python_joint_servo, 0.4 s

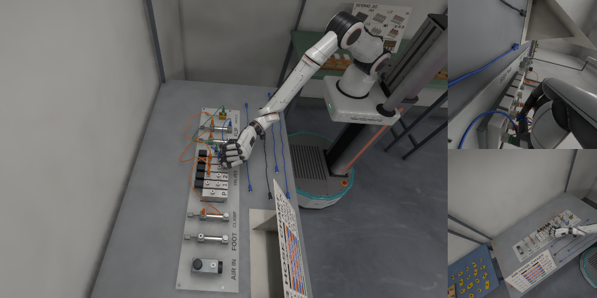R joints -31 53 96 -8 -51 -47, 746 444 78, 91 12 -40, -10 99 6, 0, tips 21 53 154, 26 80 157, 9 64 89, -15 61 79, -31 60 72. Torso joints 558. Base. Camera 741 1010 903, -2 -60 -80, -100 -5 6
arm.servo_j([-0.534, 0.926, 1.674, -0.145, -0.896, -0.823])
arm.gripper.move(0.000)
arm.move_thumb(0.021, 0.053, 0.154)
arm.move_index(0.026, 0.080, 0.157)
arm.move_middle(0.009, 0.064, 0.089)
arm.move_ring(-0.015, 0.061, 0.079)
arm.move_little(-0.031, 0.060, 0.072)
torso.move(0.558)
base.move(0.000, 0.000, 0.000)

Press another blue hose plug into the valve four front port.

arm.servo_j([-0.538, 0.931, 1.684, -0.138, -0.891, -0.837])
arm.move_thumb(0.028, 0.078, 0.141)
arm.move_index(0.031, 0.056, 0.142)
arm.move_ring(-0.014, 0.061, 0.079)
arm.move_little(-0.030, 0.059, 0.072)
